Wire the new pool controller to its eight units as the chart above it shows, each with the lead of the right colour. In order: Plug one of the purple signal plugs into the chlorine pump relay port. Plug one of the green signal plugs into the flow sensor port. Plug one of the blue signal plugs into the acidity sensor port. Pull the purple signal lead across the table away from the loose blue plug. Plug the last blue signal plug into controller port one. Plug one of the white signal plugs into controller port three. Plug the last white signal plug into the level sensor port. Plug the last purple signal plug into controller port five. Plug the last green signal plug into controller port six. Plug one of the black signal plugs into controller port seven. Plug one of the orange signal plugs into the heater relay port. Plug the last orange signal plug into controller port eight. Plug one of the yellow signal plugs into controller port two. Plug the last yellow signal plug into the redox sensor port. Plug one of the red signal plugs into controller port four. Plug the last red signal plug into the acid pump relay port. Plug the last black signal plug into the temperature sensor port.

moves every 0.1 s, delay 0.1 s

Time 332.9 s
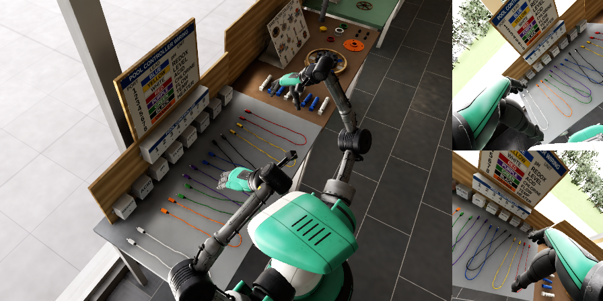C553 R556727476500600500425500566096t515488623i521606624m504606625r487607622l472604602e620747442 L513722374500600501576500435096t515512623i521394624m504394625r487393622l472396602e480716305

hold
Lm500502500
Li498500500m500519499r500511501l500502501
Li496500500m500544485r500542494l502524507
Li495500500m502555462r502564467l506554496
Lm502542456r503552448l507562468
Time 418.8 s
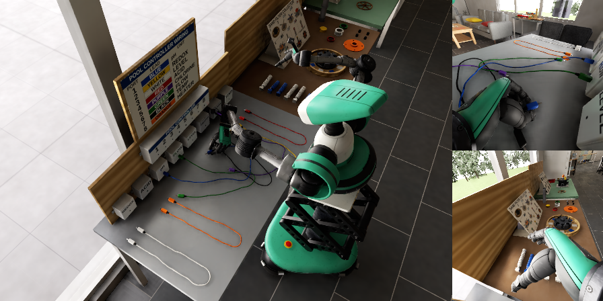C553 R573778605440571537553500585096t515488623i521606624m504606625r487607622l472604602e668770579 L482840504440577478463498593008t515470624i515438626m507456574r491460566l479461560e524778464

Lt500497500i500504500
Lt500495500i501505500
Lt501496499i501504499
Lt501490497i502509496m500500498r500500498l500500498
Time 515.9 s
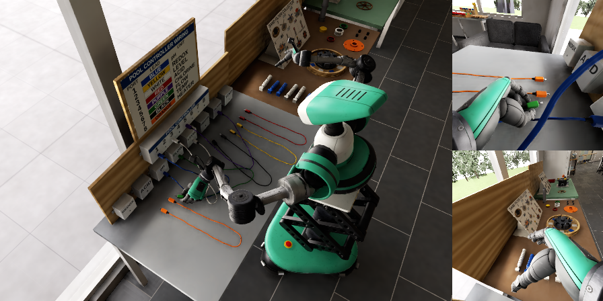C553 R573777605440571537553500585096t515488623i521606624m504606625r487607622l472604602e668771579 L449839438436576512517499599003t516466623i516438624m506457572r490460564l479461558e514771387

Lt500495499i501505499m500500497r500500497l501499497
Lt500500501i500501500m500500497
L500499500m500500497r500500497
Lt500497500i500502500m500500497r500500497l500500498
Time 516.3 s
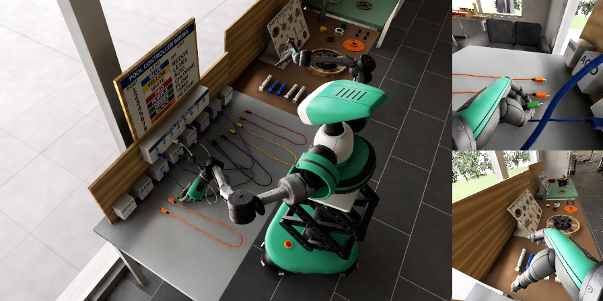C553 R573777605440571537553500585096t515488623i521606624m504606625r487607622l472604602e668771579 L449839438436576512517499599003t516466623i516439624m507457568r490460561l479460555e515771387

Lt500495499m500500497
Li500503500m500499498r500499498l500499498
Li500505499m500499498
hold
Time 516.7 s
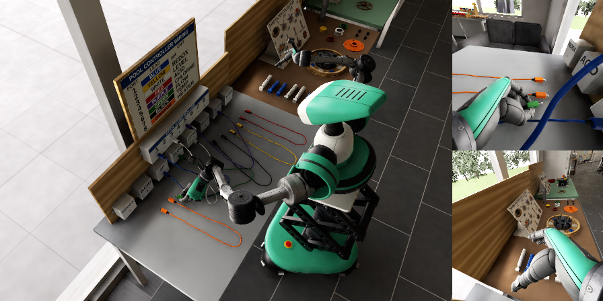C553 R573778605440571537553500585096t515488623i521606624m504606625r487607622l472604602e668771579 L449839438436576511517499599002t516464623i516439625m507456565r490459558l479460553e515771387

L500498500t500496499r499499499l500499500
L500491500
L500482500t500495499
L500476500r500499500
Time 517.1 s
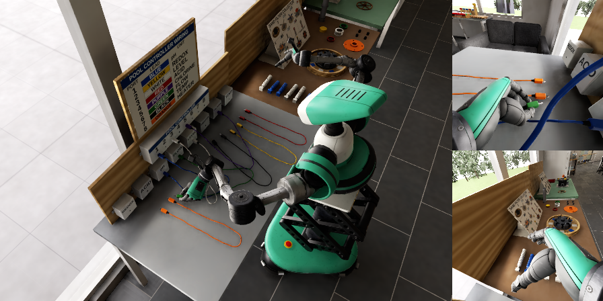C553 R573778605440571537553500585096t515488623i521606624m504606625r487607622l472604602e668771579 L449838438436576512517499599002t516465623i516439625m507456564r490458558l479459552e515771386

L500476500
L500480500
L500487500
L500493500
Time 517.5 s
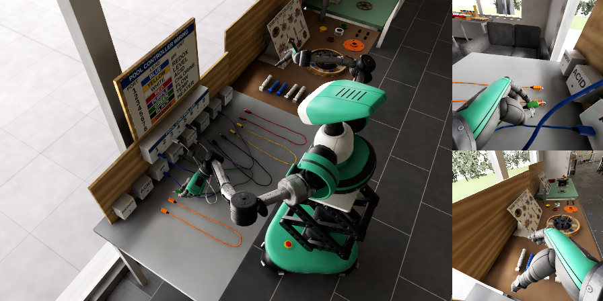C553 R573778605440571537553500585096t515488623i521606624m504606625r487607622l472604602e668771579 L449827438436576512517499599002t516464624i516439625m507456564r490458558l478458552e516769384

hold
hold
hold
L501491499
L502480499
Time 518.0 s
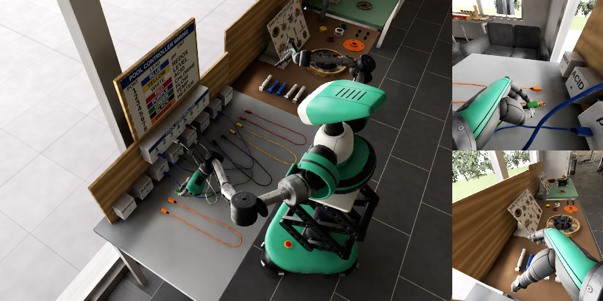C553 R573778605440571537553500585096t515488623i521606624m504606625r487607622l472604602e668771579 L449826438436576511517499599002t516464624i516439625m507456564r490458558l478458552e516768384

L503465498
L504455498
L504449498500501500500t500494498i501507498e509486491
L506448499t500492498i501508498r500500499l500500499
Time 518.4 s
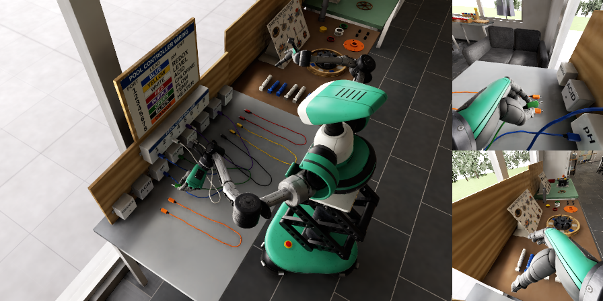C553 R573777605440571537553500585096t515488623i521606624m504606625r487607622l472604602e668771579 L450810437436576512517499599002t516464624i516439625m507456564r490458558l478458552e519766380

L509450506500502500500t501491497i502510497m500499499
L513455516500503500500t500492498i501508498r500499498
L518468529499505500500t501491497i502509497
L521480539499507500500t500493498i501508498m500500499
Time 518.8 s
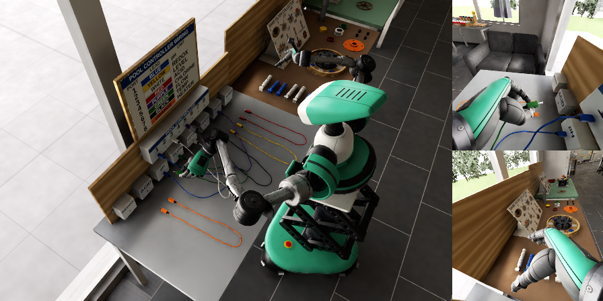C553 R573777605440571537553500585096t515488623i521606624m504606625r487607622l472604602e668771579 L454792439436576514520499598002t515464624i516440625m507455563r490458557l478458551e520760380

L523492544500508500500t501491497i502509497e492485524
L523499545500509500500t500495499i500505499e494481527
L523501545500509500500i500505498m500500501e495480530
L523501545500509500500i500506498r500500501e497479533
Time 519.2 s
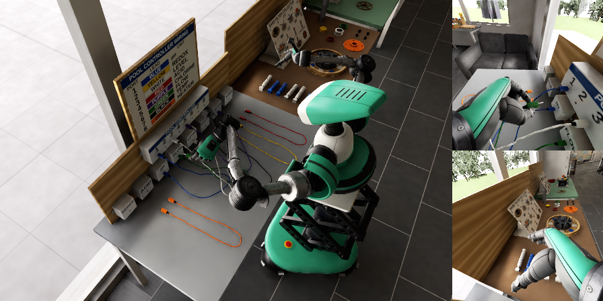C553 R573778605440571537553500585096t515488623i521606624m504606625r487607622l472604602e668770579 L465787460438576521532500595002t515464624i516439625m507455562r490457556l478458551e517753390

L523501545500508500500t501492497i501508497e499478534
L523501545500508499500t501491497i501509497e500481536
L523501546500509499500t502489496i502511496r500500499e503481537
L521502546500509500500t501494498i501506498m500500499e504484537
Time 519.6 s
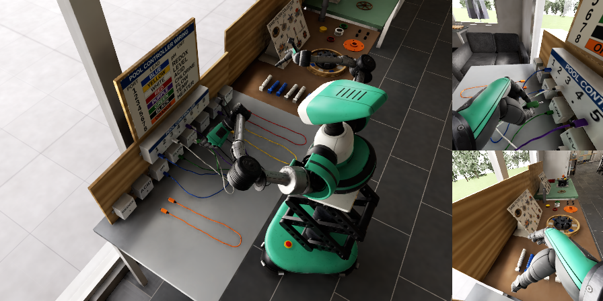C553 R573778605440571537553500585096t515488623i521606624m504606625r487607622l472604602e668770579 L475788481442576528543500590002t515464624i516440625m507455563r490457557l478458551e516744405

L517501545500508500500e503490537
L510501543500507500500t501495499i501505499e502496534
L496501535500505500500t501494498i501506498m500500501r500500501
L483501526500503500500t501492498i501508498
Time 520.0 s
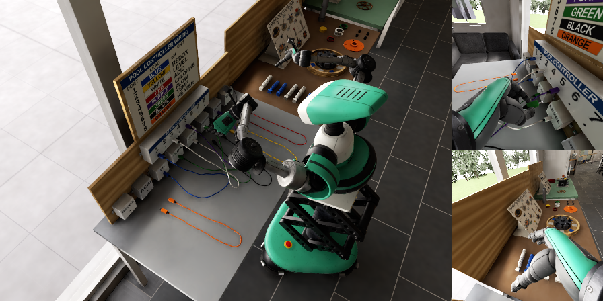C553 R573778605440571537553500585096t515488623i521606624m504606625r487607622l472604602e668770579 L481789500445576534553500585002t515464624i516439625m507455563r490457556l478459551e518739421

L479500517t501491497i501509497r499500500
L483501510t501489497i501511497m500500499
L490500505t501488496i502512496
L495499503t501493498i501508498
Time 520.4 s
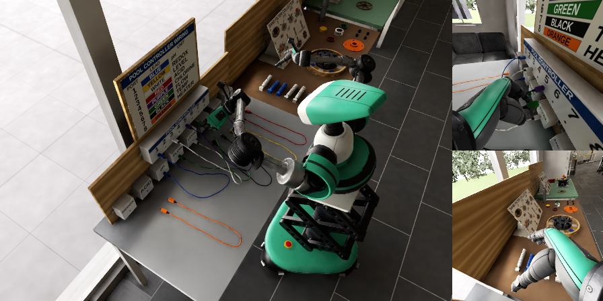C553 R573778605440571537553500585096t515488623i521606624m504606625r487607622l472604602e668770579 L474789507446576535554500584002t515464624i516439625m507455563r489457556l478459551e517741428

L497499501t501496499i501505499
L498499501m500500501
Li501506498
Lt501494498i501507498m500500502r500500501
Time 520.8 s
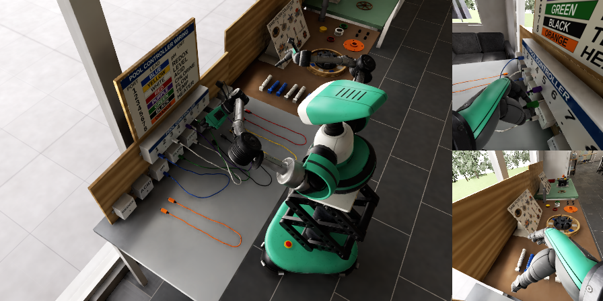C553 R573778605440571537553500585096t515488623i521606624m504606625r487607622l472604602e668770579 L472789508445576535554500584002t516464624i516439625m507455563r489457556l478459551e517742429

hold
hold
hold
hold
